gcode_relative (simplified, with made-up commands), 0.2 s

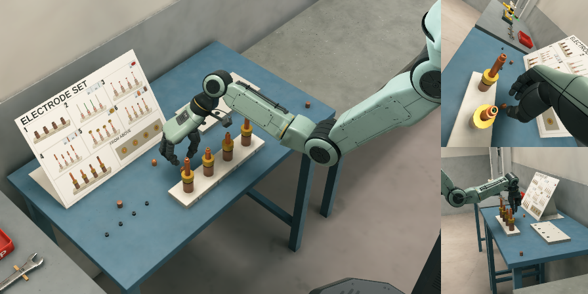R 670 193 72, 0 -1 -100, 48 88 -1, 26, tips 19 34 149, 31 79 149, 8 79 150, -13 49 80. Base. Camera -164 1037 1402, 43 -52 -74, -77 -63 0

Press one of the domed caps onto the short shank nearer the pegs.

G91 G1 X1.0 Y0.3 Z-4.1 A0.3 B0.2 C6.2 S26.1
